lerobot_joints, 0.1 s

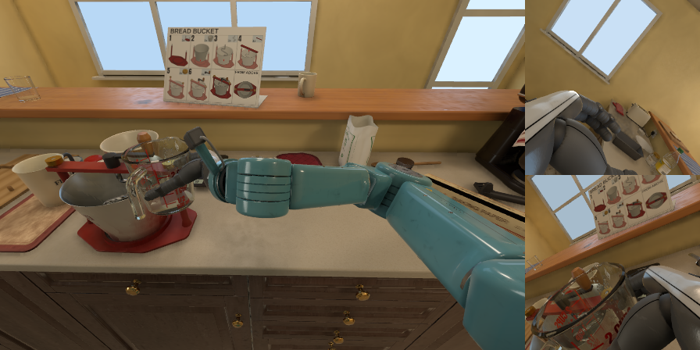R joints 79 36 -66 132 22 -80 146, 523 -27 227, 46 81 -37, 85 -52 -9, 94, tips 14 -8 124, 20 103 125, 3 99 126. L joints 70 77 -30 133 22 -97 149, 509 443 379, 99 -1 -15, 0 -100 1, 50, tips 15 -14 124, 24 -79 125, 6 -79 125. Torso joints 281. Base. Head -27 35. Camera 158 -40 454, 73 -37 -57, -45 -89 0
{"right_j1.pos": 79.3, "right_j2.pos": 36.4, "right_j3.pos": -66.0, "right_j4.pos": 132.0, "right_j5.pos": 22.4, "right_j6.pos": -80.2, "right_j7.pos": 146.0, "right_grip.pos": 98, "right_thumb_x.pos": 14.0, "right_thumb_y.pos": -7.9, "right_thumb_z.pos": 124.0, "right_index_x.pos": 20.4, "right_index_y.pos": 102.8, "right_index_z.pos": 124.8, "right_middle_x.pos": 3.3, "right_middle_y.pos": 98.6, "right_middle_z.pos": 126.4, "left_j1.pos": 69.6, "left_j2.pos": 76.7, "left_j3.pos": -30.5, "left_j4.pos": 133.1, "left_j5.pos": 22.0, "left_j6.pos": -97.0, "left_j7.pos": 148.9, "left_grip.pos": 52, "left_thumb_x.pos": 15.3, "left_thumb_y.pos": -14.5, "left_thumb_z.pos": 124.3, "left_index_x.pos": 23.6, "left_index_y.pos": -79.1, "left_index_z.pos": 125.1, "left_middle_x.pos": 6.4, "left_middle_y.pos": -79.2, "left_middle_z.pos": 125.1, "t1.pos": 280.8, "forward.pos": 0.0, "left.pos": 0.0, "turn_left.pos": 0.0, "pan.pos": -26.8, "tilt.pos": 34.5}

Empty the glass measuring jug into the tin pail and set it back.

{"right_j1.pos": 77.5, "right_j2.pos": 50.0, "right_j3.pos": -63.9, "right_j4.pos": 132.7, "right_j5.pos": 25.3, "right_j6.pos": -67.4, "right_j7.pos": 141.6, "right_grip.pos": 82, "right_thumb_x.pos": 18.2, "right_thumb_y.pos": 34.2, "right_thumb_z.pos": 126.0, "right_index_x.pos": 20.1, "right_index_y.pos": 78.3, "right_index_z.pos": 128.5, "right_middle_x.pos": 4.5, "right_middle_y.pos": 80.8, "right_middle_z.pos": 125.6, "left_j1.pos": 69.8, "left_j2.pos": 76.7, "left_j3.pos": -30.4, "left_j4.pos": 133.1, "left_j5.pos": 22.1, "left_j6.pos": -97.1, "left_j7.pos": 148.7, "left_grip.pos": 52, "left_thumb_x.pos": 15.4, "left_thumb_y.pos": -14.7, "left_thumb_z.pos": 124.3, "left_index_x.pos": 23.6, "left_index_y.pos": -79.3, "left_index_z.pos": 125.1, "left_middle_x.pos": 6.3, "left_middle_y.pos": -79.2, "left_middle_z.pos": 125.1, "t1.pos": 279.8, "forward.pos": 0.0, "left.pos": 0.1, "turn_left.pos": 0.0, "pan.pos": -26.7, "tilt.pos": 34.6}
